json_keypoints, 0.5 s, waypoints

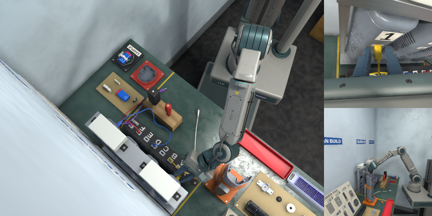R 683 -88 263, 51 -51 -69, -30 -86 42, 24. Camera 803 -52 1351, -30 -17 -94, -37 93 -5
{"arm": {"points": [622.4, -26.4, 345.9, 690.0, -69.0, 253.7, 676.9, -106.8, 272.0]}}

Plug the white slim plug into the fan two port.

{"arm": {"points": [606.4, -21.3, 355.6, 674.8, -60.1, 261.3, 659.2, -105.0, 283.0]}}
